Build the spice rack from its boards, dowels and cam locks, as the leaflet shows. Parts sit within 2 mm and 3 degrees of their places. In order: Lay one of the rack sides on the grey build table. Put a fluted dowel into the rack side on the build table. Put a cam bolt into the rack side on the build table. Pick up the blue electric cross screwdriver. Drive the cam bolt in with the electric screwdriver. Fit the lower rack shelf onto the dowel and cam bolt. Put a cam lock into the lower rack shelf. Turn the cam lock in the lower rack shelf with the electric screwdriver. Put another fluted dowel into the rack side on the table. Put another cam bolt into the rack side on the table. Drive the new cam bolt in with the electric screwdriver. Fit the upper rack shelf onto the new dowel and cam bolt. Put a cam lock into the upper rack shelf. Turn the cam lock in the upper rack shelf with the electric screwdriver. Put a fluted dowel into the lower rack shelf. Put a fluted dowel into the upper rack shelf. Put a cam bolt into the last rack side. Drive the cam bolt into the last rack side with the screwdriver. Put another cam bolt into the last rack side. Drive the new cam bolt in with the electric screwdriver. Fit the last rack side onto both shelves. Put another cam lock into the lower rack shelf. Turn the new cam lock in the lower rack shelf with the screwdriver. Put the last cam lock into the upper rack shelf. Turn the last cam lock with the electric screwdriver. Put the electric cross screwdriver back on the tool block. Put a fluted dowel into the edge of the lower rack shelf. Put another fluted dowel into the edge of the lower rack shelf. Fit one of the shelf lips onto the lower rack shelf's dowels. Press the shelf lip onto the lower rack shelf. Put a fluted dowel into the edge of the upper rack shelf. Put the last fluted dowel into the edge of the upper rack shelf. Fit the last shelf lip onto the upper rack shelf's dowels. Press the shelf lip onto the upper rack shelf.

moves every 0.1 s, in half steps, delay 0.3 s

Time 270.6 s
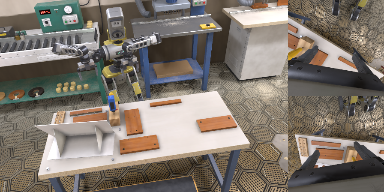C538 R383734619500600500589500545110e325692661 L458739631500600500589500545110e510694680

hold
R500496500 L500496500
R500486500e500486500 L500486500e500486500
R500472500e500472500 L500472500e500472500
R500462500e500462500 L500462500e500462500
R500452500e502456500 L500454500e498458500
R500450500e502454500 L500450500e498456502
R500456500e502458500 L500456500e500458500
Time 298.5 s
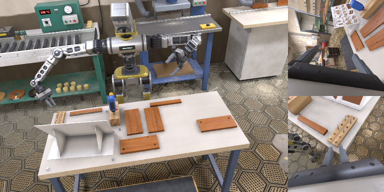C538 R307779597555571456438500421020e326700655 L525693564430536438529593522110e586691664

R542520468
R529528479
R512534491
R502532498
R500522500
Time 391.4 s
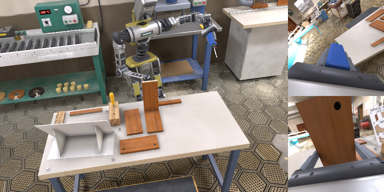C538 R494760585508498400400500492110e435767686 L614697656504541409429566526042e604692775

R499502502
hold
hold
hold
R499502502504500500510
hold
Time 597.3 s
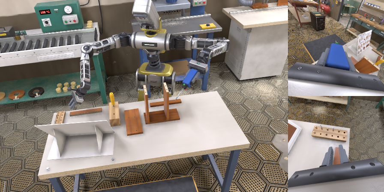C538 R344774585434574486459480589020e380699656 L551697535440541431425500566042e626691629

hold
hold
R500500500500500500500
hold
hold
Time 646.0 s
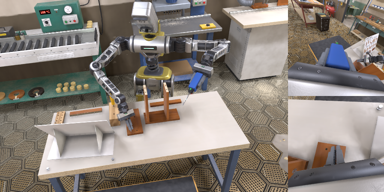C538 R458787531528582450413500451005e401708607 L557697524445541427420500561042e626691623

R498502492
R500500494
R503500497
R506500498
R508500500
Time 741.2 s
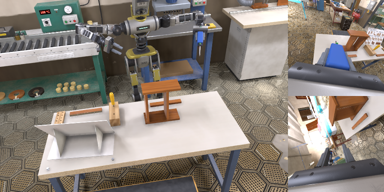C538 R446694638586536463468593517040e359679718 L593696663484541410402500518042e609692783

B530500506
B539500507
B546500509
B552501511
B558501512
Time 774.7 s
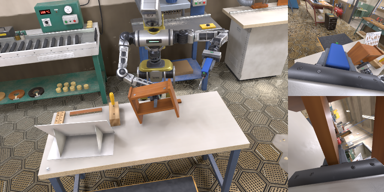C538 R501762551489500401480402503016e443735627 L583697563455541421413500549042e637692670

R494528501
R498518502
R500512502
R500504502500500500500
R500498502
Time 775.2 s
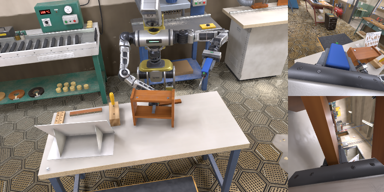C538 R497772550486500401500400500016e446737628 L583697563455541421413500549042e637692670

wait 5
L483502487503508506500
L464506470506516509500
L444510455510522510500
L430510449516526509500
L414508446524526500500
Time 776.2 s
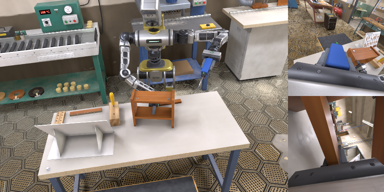C538 R497774550486500401500400500016e448738629 L581697562452541422414498551042e637692668

L404506448529524491500
L397502455531520480500
L398498463533514470500e399450384
L402494472532506462500
L407492481527502459500
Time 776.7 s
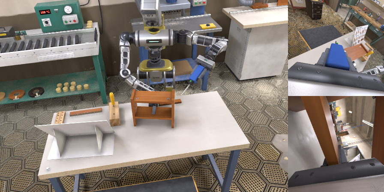C538 R497775550486500401500400500016e447738629 L560700548435553445429484568042e625695639

L420492496525498455500
L432490508522494454500
L443488522522492454500
L451488531523492455500
L462488537519492460500
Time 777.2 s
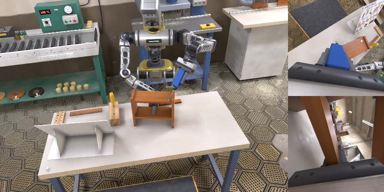C538 R497775550486500401500400500016e448738629 L536700541454583468429487569042e594679614

L472490539517494467500
L486492525511496480500
hold
hold
hold
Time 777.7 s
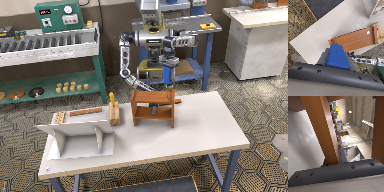C538 R497775550486500401500400500016e448738629 L522697549498599488422506562042e564667610

hold
hold
L500498502
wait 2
L501506504
L503514504500500498500
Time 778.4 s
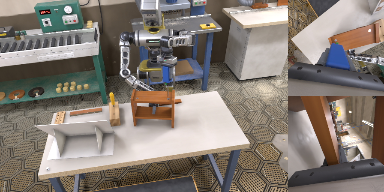C538 R497775550486500401500400500016e448738629 L522697550501599489422507562042e562667610

L503514504
L500510502
L500510502
L500512502
L500512502
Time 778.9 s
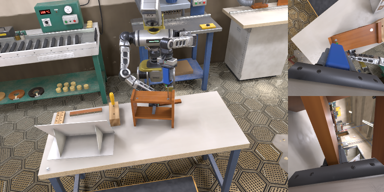C538 R497775550486500401500400500016e448738629 L522700550501599489422508562042e564668610

L500514500
L500518500
L500522500
L500522500
L500520500
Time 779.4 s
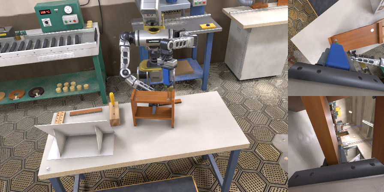C538 R497775550486500401500400500016e448738629 L522702550501599488421508561042e565669610

hold
hold
hold
hold
hold
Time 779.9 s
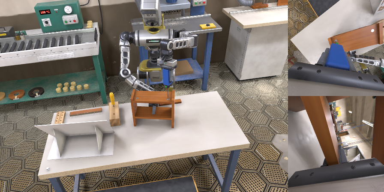C538 R497775550486500401500400500016e448738629 L522702550501599487421509561042e566669609

hold
hold
hold
hold
hold
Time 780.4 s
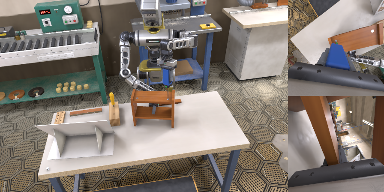C538 R497775550486500401500400500016e448738629 L522702550501599487421509560042e566669609

hold
hold
hold
hold
hold
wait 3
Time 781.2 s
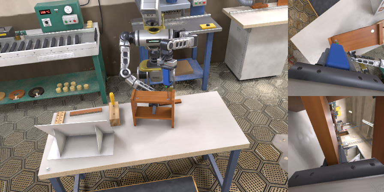C538 R497775550486500401500400500016e448738629 L522702550501599487421509560042e566669609

L502512500
L502502500
L500486502
L501468504
L501452504
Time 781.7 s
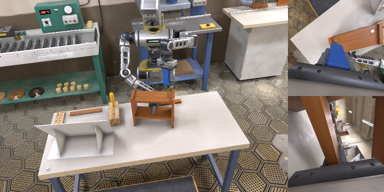C538 R497775550486500401500400500016e448738629 L522702550501599488421508561042e566669610

L498448502
L498466502
hold
hold
L500498500
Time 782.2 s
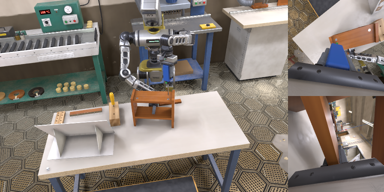C538 R497775550486500401500400500016e448738629 L522694550501599489422508562042e560665611

hold
hold
hold
L508482499
L517468495496500503500
L533474492488500512500
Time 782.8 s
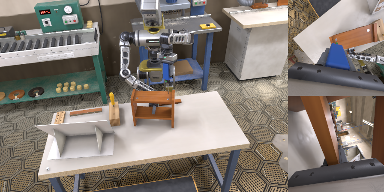C538 R497775550486500401500400500016e448738629 L522692550501599489422508562042e559664611

L551488491479502520500
L570500494474500525500
L575506501472500527500
L583510510468500528500
L590512515467498530500
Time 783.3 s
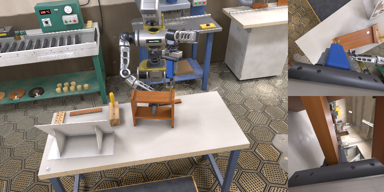C538 R497775550486500401500400500016e448738629 L529688548493598480421507561042e572664612

R500488500 L595514522465498530500
R500474500 L594516526465496530500
R504454499498500490500 L591514531465494530500
R508440499494500479500 L587510536464494528500
R512436500492500467500 L581508537466492526500
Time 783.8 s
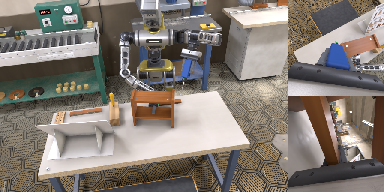C538 R497774550486500401500400500016e447738629 L553692550469581451419504559042e613678627

R514440500491500459500 L576508538469492522500
R514448500492500455500 L561506534474494517500
R514452500492500455500 L546502529480494514500
R514458500492500455500 L525500518489496508500
R516464499492500455500 L510498508496498503500
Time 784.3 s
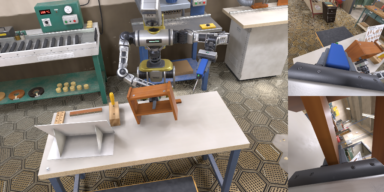C538 R499763550486501401479402502016e444735627 L574696558456554428415501553042e635691659

R516470499493500457500 L500498502
R512472500491500457500
R510476500493500457500
R510480500493500459500
R510480500493500459500e510504500
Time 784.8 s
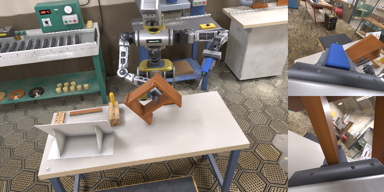C538 R503752549486500401433427510016e445737628 L583696563455541421413500550042e637692670

R508482501493500459500e508504501
R506478501493500461500e507506503
R506478501493500461500e507508505
R504478501491500461500e507508505
R502478502493500461500e505508507
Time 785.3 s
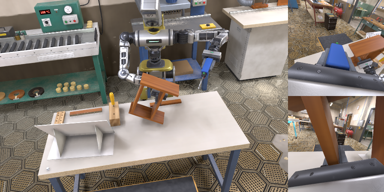C538 R506747549485500401407467514016e447739630 L583697563455541421413500550042e637692670

R500476502493500459500e503508508
R501478504493500461500e503508506
R499480504493500461500e501508506
R496476503493500461500e501506506
R494478503493500459500e501508508
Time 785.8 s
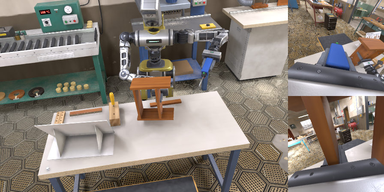C538 R507743548485500401401508515016e449742632 L582696563455541421413500550042e637692670

R494480503493500459500e499508508
R492482503493500459500e499510508
R490482504493500459500e500510510
R489490504493502459500e498512513
R489496504493502459500e498512514
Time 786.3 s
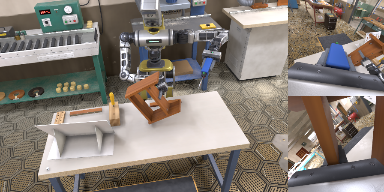C538 R506739549485500401416552513016e449745635 L582696563455541421413500550042e637692670

R489506504493500457500e497514517
R487512504493500457500e495516519
R487522504493500457500e496518521
R487528504493500457500e496518523
R487538504493500459500e496518525
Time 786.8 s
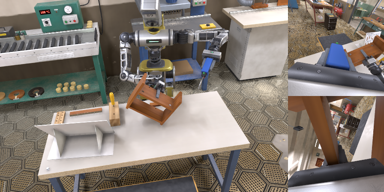C538 R503739549485500401452588508016e449749639 L583696563455541421413500550042e637692670

R485544505495500462500e498516525
R490540504498500476500e499512516
R496530503499502492500e501506508
R500520502e503502504
R500512502500500498500e500502502
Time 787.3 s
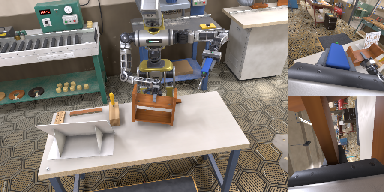C538 R499748550485500401490600501016e448755646 L583697563455541421413500550042e637692670

R500504502e498502502
Re498500500
hold
hold
hold
